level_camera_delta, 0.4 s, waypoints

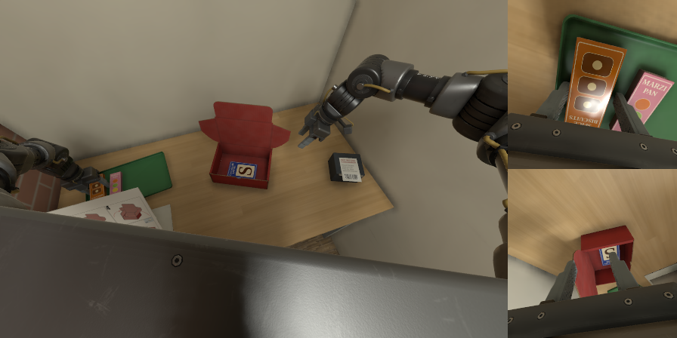R 178 556 445, -37 93 5, -14 0 -99, 50. L -681 766 339, 0 100 0, 91 0 42, 68. Base. Head 8 60. Camera 1565, 0 87 49, 100 0 0

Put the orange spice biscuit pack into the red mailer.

R500500500 L501501500500500500497
